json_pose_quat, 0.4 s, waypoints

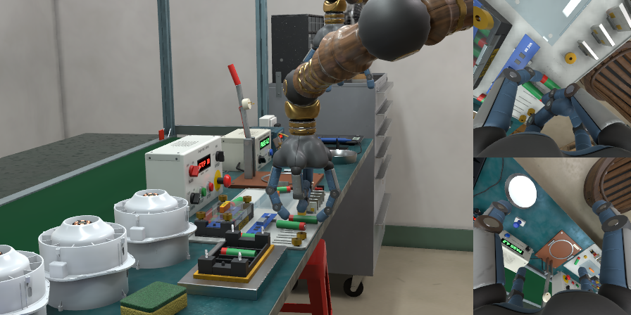R 621 -348 275, 0 0 -100, 0 100 0, 195, tips 0 -110 179, 109 0 179, 0 109 179, -109 0 179. L 585 253 32, 0 0 -100, -1 -100 0, 0, tips 0 -15 157, 40 -1 180, 0 25 112, -39 1 180. Base. Camera 272 1627 426, 32 -93 -18, -95 -32 -3
{"right": {"position": [0.621, -0.348, 0.275], "rotation": [0.000, 0.000, -1.000, 0.000], "gripper": 0.195, "thumb": [0.000, -0.110, 0.179], "index": [0.109, 0.000, 0.179], "middle": [0.000, 0.109, 0.179], "ring": [-0.109, 0.000, 0.179]}, "left": {"position": [0.585, 0.253, 0.032], "rotation": [0.001, -1.000, 0.007, 0.000], "gripper": 0.000, "thumb": [0.000, -0.015, 0.157], "index": [0.040, -0.001, 0.180], "middle": [0.000, 0.025, 0.112], "ring": [-0.039, 0.001, 0.180]}, "base": [0.000, 0.000, 0.000]}

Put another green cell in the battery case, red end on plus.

{"right": {"position": [0.621, -0.349, 0.275]}, "left": {"position": [0.588, 0.259, 0.075], "rotation": [-0.013, -1.000, 0.008, 0.001], "thumb": [0.000, -0.017, 0.155], "index": [0.025, -0.001, 0.174], "middle": [0.000, 0.026, 0.114], "ring": [-0.025, 0.001, 0.174]}}
